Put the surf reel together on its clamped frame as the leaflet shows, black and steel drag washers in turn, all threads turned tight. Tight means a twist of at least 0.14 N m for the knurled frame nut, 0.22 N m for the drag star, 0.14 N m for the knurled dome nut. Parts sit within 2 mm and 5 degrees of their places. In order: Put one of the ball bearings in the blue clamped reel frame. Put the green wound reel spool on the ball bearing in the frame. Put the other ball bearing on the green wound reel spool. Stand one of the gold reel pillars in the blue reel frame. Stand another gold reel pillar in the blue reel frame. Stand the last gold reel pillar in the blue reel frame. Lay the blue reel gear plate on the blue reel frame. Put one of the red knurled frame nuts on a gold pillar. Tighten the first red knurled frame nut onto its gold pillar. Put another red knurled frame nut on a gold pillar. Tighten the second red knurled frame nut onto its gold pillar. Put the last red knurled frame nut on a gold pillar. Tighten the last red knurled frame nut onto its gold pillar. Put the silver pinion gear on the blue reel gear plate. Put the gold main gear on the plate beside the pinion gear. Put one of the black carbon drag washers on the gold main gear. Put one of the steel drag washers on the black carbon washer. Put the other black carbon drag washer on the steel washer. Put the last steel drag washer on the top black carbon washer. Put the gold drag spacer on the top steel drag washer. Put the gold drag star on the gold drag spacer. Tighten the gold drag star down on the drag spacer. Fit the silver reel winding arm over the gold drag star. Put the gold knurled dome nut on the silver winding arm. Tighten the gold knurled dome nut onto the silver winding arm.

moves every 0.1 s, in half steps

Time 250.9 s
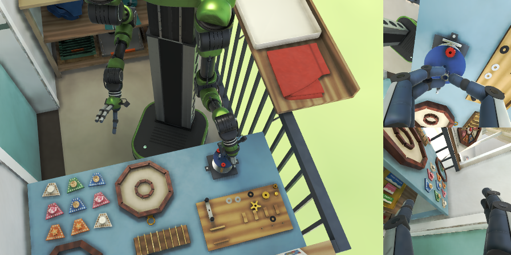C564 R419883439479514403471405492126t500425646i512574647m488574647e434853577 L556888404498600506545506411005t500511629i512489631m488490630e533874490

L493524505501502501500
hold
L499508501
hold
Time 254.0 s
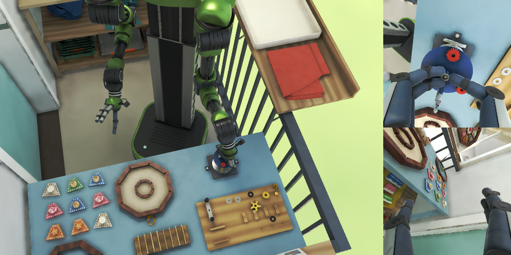C564 R419883439479514403471405492126t500425646i512574647m488574647e434853577 L555895404497600509544509411006t500512630i512488631m488489631e533874492

Lt500504500i500496500m500496500
Lt500504500i500496500m500496500
Lt500503500i500498500
Lt500502500m500498500
hold
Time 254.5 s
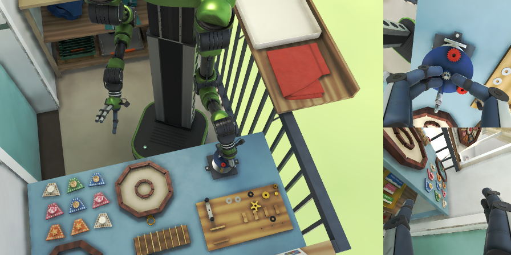C564 R419883439479514403471405492126t500425646i512574647m488574647e434853577 L555895404497600509544509411015t500517630i512484631m488484631e533874492

hold
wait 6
L500474500t500506500i500494500m500494500
L500444500t500512500i500488500m500488500
L501408499500492500500
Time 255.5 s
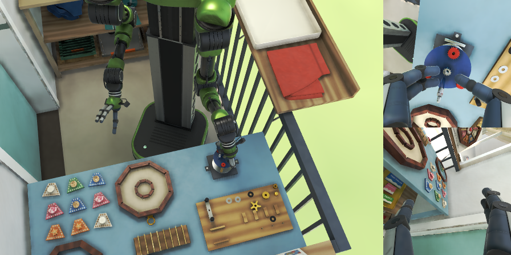C564 R419883439479514403471405492126t500425646i512574647m488574647e434853577 L555890404497600509544509411029t500524630i512477631m488478631e533874490

L508390494499482499500
L533404476499460499500
L558436455499440499500
L580482440499424499500
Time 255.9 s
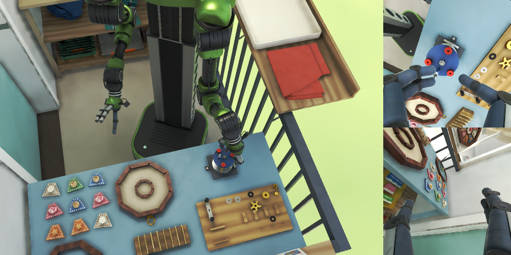C564 R419883439479514403471405492126t500425646i512574647m488574647e434852577 L560876400496600507563508423039t500529630i512472631m488473631e536874477

L591518431497418497500
L592546430496416496500
L592560430497416494500
L591568431497416494500
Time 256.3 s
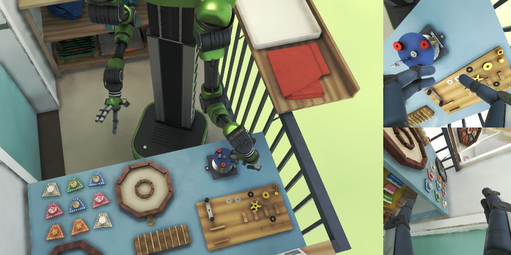C564 R419883439479514403471405492126t500425646i512574647m488574647e434852577 L575882389495600504591506458039t500529630i512472631m488472631e540872466

L591572431498416493500
L591574431498416493500
L589574433498414493500
L589574433498414493500
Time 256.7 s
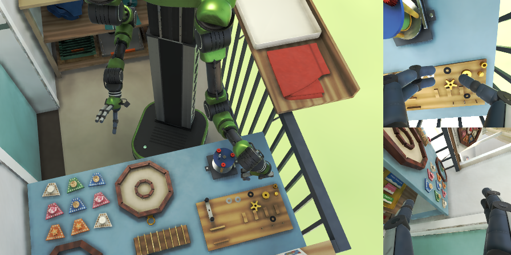C564 R419883439479514403471405492126t500425646i512574647m488574647e434852577 L589893378496600501600504503039t500529630i512472631m488472631e545868455

L588576434498416493500
L582576437501418493500
L576576445501424493500
L554568463500444494500
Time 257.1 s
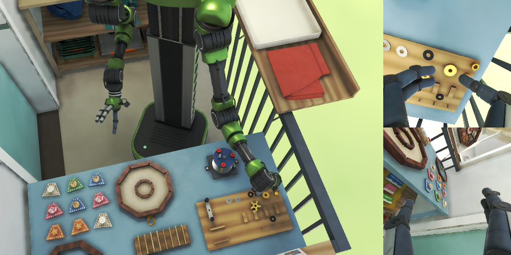C564 R419883439479515403471405492126t500425646i512574647m488574647e434852577 L602905368499600501589501546039t500529630i512472631m488472631e553860440

L530558479498466496500
L512542492
L504526498
hold
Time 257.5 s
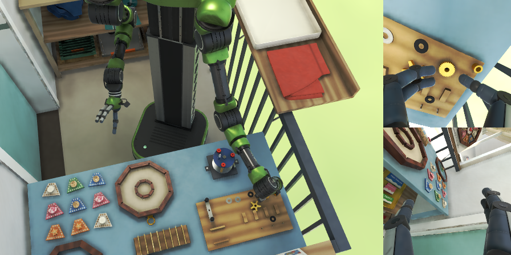C564 R419883439479514403471405492126t500425646i512574647m488574647e434853577 L604912366500600500584500555039t500529630i512472631m488472631e556856436

L500506500500498500500
hold
hold
hold
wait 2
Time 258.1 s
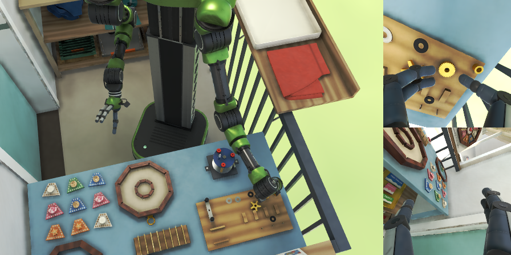C564 R419883439479514403471405492126t500425646i512574647m488574647e434853577 L604912366500600500583500555039t500529630i512472631m488472631e556856435

L500518503
L502532504
L502542504
L500538503
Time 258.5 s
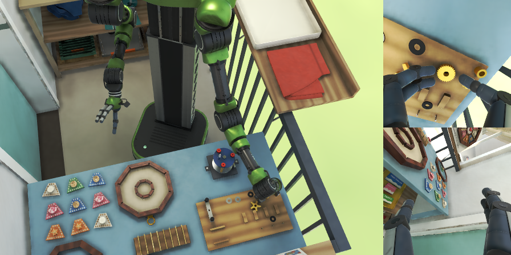C564 R419883439479514403471405492126t500425646i512574647m488574647e434853577 L605916366500600501583500555039t500529630i512472631m488472631e556856435

L499526501499500499500
hold
hold
hold
hold
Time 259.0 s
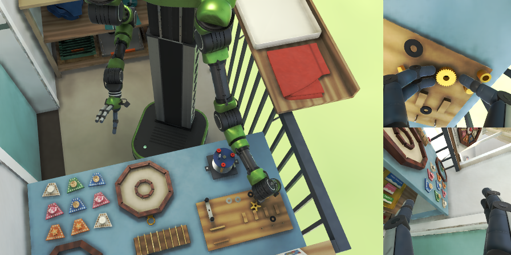C564 R419883439479514403471405492126t500425646i512574647m488574647e434853577 L604919366500600500583500555039t500529630i512472631m488472631e556856436

Lt500495500i500505500m500505500
hold
Lt500495500i500506500m500505500
Lt500495500i500506500m500505500
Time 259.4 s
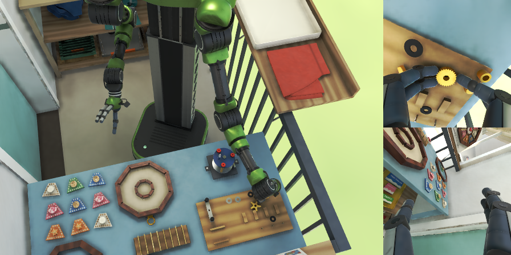C564 R419883439479514403471405492126t500425646i512574647m488574647e434853577 L604919366500600500583500555029t500524630i512477631m488477631e556856436

Lt500495500i500506500m500505500
Lt500500499i500506500m500505500
Lt500498499i500501499m500501499
Lt500496497i500502497m500502498
L501502501t500492497i500503498m500503498
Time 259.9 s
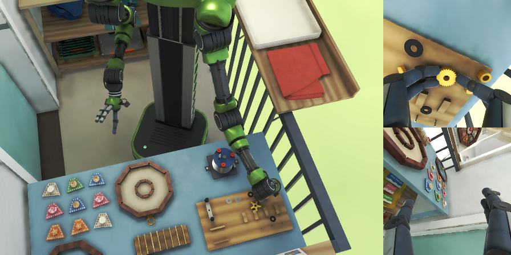C564 R419883439479514403471405492126t500425646i512574647m488574647e434853577 L604919366500600500583500555026t500522629i512480631m488479631e556856436

Lt500493497i500504498
hold
Li500505498m500504498
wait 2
L499482501
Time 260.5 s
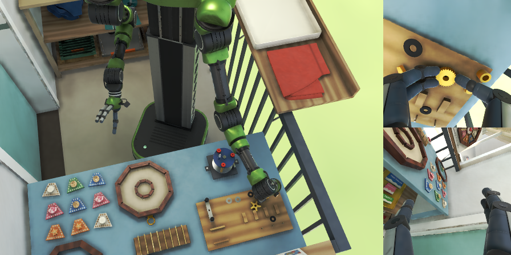C564 R419883439479514403471405492126t500425646i512574647m488574647e434853577 L605919366500600500583500555025t500521629i512480631m488479631e556856436

L493462505500504500500
L472440518500516500500
L448430536500532500500
L424426553500544500500
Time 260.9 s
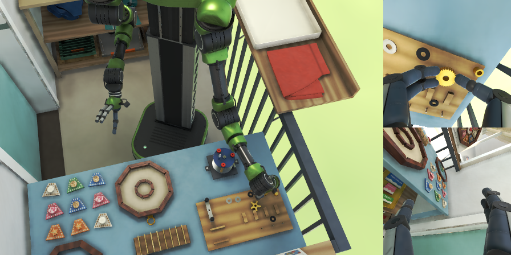C564 R419883439479515403471405492126t500425646i512574647m488574647e434853577 L600910369500600500588500547025t500521629i512480631m488479631e553859440

L408424562500552500500
L399426568501556501500
L397428571501558501500
L397430571501558501500
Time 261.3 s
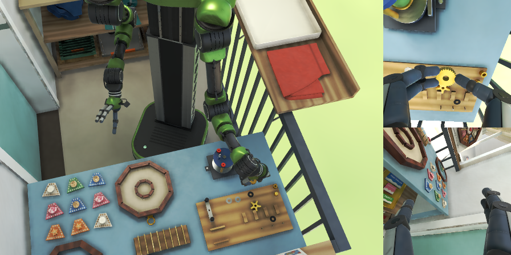C564 R419883439479514403471405492126t500425646i512574647m488574647e434853577 L585898379500600499598500518025t500521629i512480631m488479631e545867453

L397430571501558501500
L397430571501558501500
L397430571500558500500
L394432571500556500500
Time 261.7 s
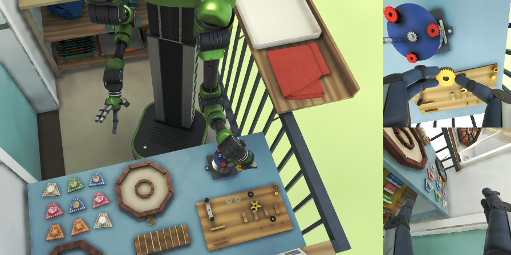C564 R419883439479514403471405492126t500425646i512574647m488574647e434853577 L569887390500600499599499487025t500521629i512480631m488479631e538872466

L394434571501556501500
L397440568501554501500
L405450565501552501500
L431478548501538501500
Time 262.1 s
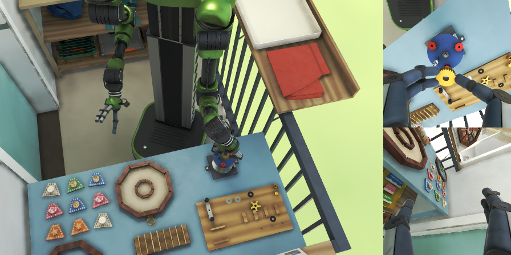C564 R419883439479514403471405492126t500425646i512574647m488574647e434853577 L553877400501600499592499460025t500521629i512480631m488479631e535873476

L457506529501524501500
L479520514
L490518505
hold
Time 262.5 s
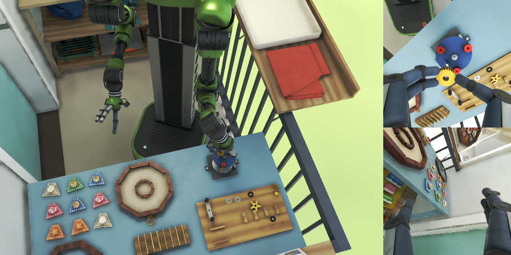C564 R419883439479514403471405492126t500425646i512574647m488574647e434853577 L549879403500600500588500453025t500521629i512480631m488479631e534874481

L499506501
hold
hold
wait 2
L501506501
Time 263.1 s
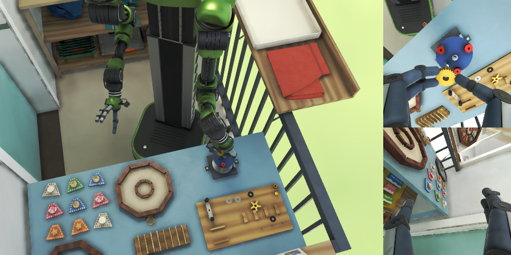C564 R419883439479514403471405492126t500425646i512574647m488574647e434853577 L549879403500600500588500453025t500521629i512480631m488479631e534874482

L501510501501500501500
L501514501503500500500
L501516501
L501518501503500500500
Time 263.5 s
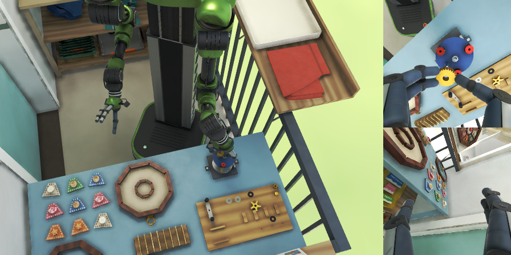C564 R419883439479514403471405492126t500425646i512574647m488574647e434853577 L549881403500600501588501453025t500521629i512480631m488479631e534874482

L500518503
L500518503503500500500
L500516503
L500516500501500501500
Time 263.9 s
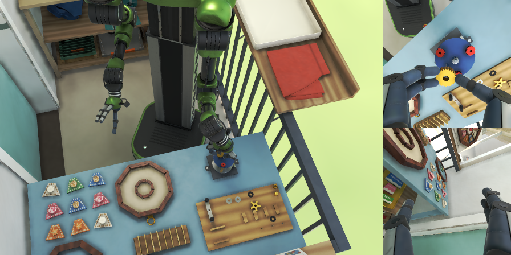C564 R419883439479514403471405492126t500425646i512574647m488574647e434853577 L549884404500600503588501453025t500521629i512480631m488479631e534874483

L500516500
L500518500
L500516500
hold
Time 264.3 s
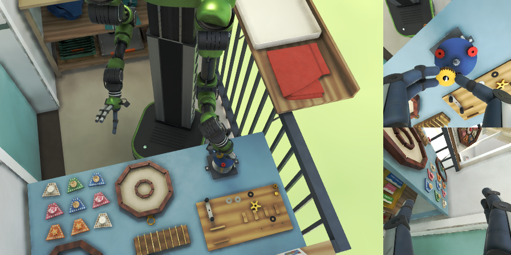C564 R419883439479514403471405492126t500425646i512574647m488574647e434853577 L549886403499600503588502453025t500521629i512480631m488479631e534874484

hold
hold
hold
L501514501
L501526501
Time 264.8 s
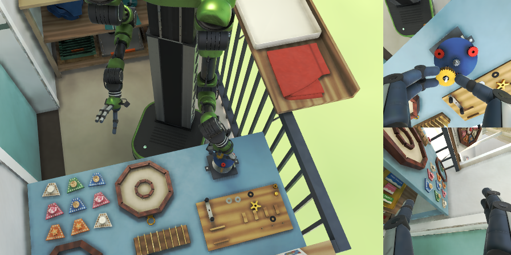C564 R419883439479514403471405492126t500425646i512574647m488574647e434853577 L549887403499600503588502453025t500521629i512480631m488479631e534874485

L500542503
L499548501
L499546501
L499538501
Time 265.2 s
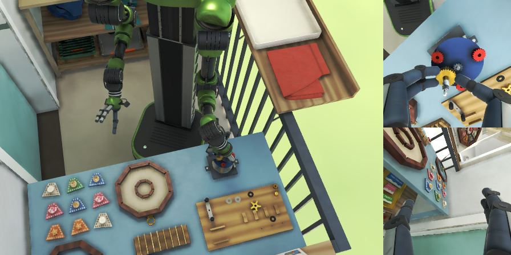C564 R419883439479514403471405492126t500425646i512574647m488574647e434853577 L549894403499600503588502453025t500521629i512480631m488479630e534874488

L500524503
L501514501
hold
hold
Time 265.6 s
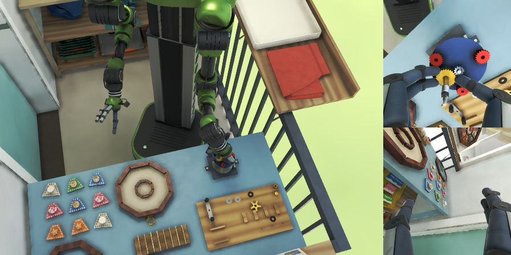C564 R419883439479514403471405492126t500425646i512574647m488574647e434853577 L549896404499600503588502453025t500521629i512480631m488479630e534874490

hold
L499502501t500497499i500504498
Lt500499500i500501500m500501500
Lt500501500i500499500m500499500
Lt500502500i500498500m500498500
Lt500503500i500496500m500496500
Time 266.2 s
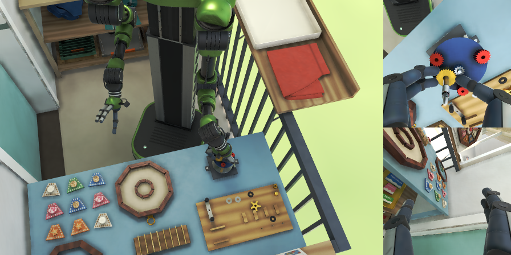C564 R419883439479514403471405492126t500425646i512574647m488574647e434852577 L549896404499600503588502453028t500523629i512479631m488478631e534874490

Lt500504500i500495500m500495500
Lt500504500m500496500
Lt500504500m500498500
Lt500503500
hold
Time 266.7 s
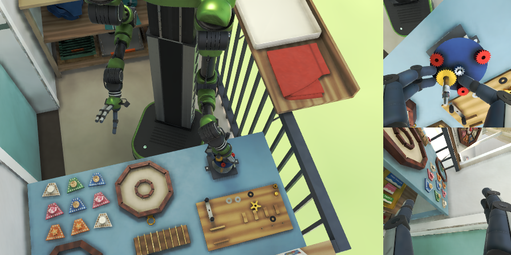C564 R419883439479514403471405492126t500425646i512574647m488574647e434853577 L549896404499600503588502453037t500528629i512474631m488474631e534874490

hold
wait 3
L500482500
L501458499
L507426498500494500500t500499501
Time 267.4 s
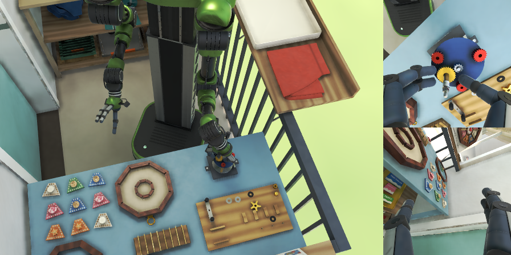C564 R419883439479514403471405492126t500425646i512574647m488574647e434853577 L549893403499600502588502453038t500528629i512474631m488474631e534874489

L518404498499486499500
L549400494499472499500t500499500
L582412488499462499500
L611432483497454497500
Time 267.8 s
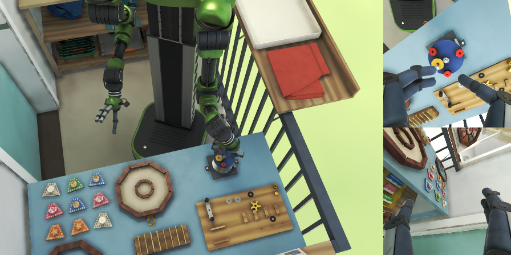C564 R419883439479514403471405492126t500425646i512574647m488574647e434852577 L557878402499600501594501467037t500527629i512474631m488474631e535874478

L627450481494452495500
L636464479493450493500
L641474480493450493500
L642480479495448493500
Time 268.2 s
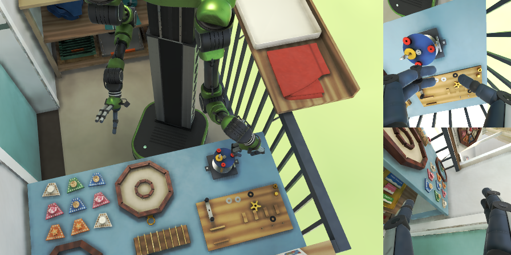C564 R419883439479514403471405492126t500425646i512574647m488574647e434852577 L579872399502600498600498493037t500527629i512474631m488474631e540872466

L638488480497450494500
L613506484500456497500
L582522488501466501500
L548524492503478503500
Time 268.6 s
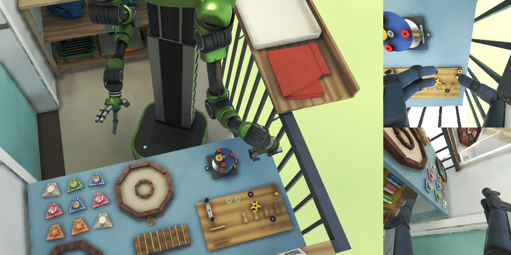C564 R419883439479514403471405492126t500425646i512574647m488574647e434852577 L596872396502600499599498516037t500527629i512474631m488474631e547869457

hold
L508508500
hold
hold
hold
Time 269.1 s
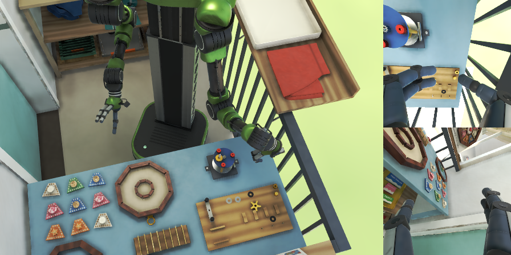C564 R419883439479514403471405492126t500425646i512574647m488574647e434853577 L598874396502600499598498520037t500527629i512474631m488474631e549868456

B501501495
B505504482
B511508464
B516511450
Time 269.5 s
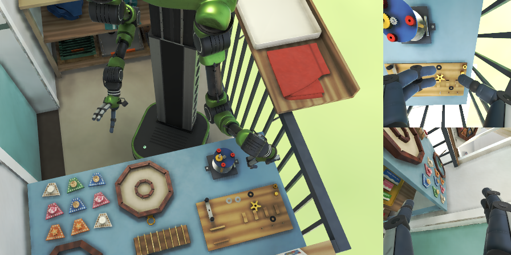C564 R414883441472514405471405494126t500425646i512574647m488574647e438853577 L589873385502600499599498512037t500527629i512474631m488474631e546868451

B518512442
B518512441
B516511448
B511508462
